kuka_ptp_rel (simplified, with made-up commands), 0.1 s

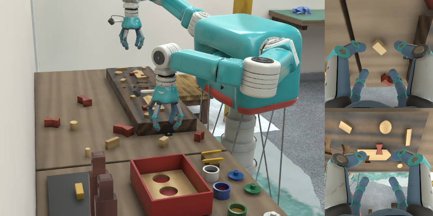R joints 104 101 -81 127 -66 93 9, 341 -384 183, -1 0 -100, -79 -61 1, 60, tips 0 -36 123, 36 0 123, 0 37 124, -37 0 124. L joints 78 65 -63 111 -87 91 8, 445 236 80, 0 0 -100, 57 -82 0, 66, tips 0 42 124, 37 0 124, 0 -37 124, -37 0 124. Torso joints 318. Base. Camera 938 1355 599, -37 -86 -36, -92 39 3

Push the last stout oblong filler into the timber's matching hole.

R: PTP_REL {A1 0.01, A2 -0.06, A3 0.00, A4 -0.14, A5 0.01, A6 0.07, A7 -0.07}
R: GRIP(59.7)
L: PTP_REL {A1 0.00, A2 -0.15, A3 -0.09, A4 -0.32, A5 -0.04, A6 0.06, A7 0.00}
L: GRIP(53.7)
L: SET_thumb({thumb_x 0.0, thumb_y 4.1, thumb_z -1.0})
L: SET_index({index_x -4.7, index_y 0.0, index_z -2.0})
L: SET_middle({middle_x 0.0, middle_y 4.7, middle_z -2.0})
L: SET_ring({ring_x 4.7, ring_y 0.0, ring_z -2.0})
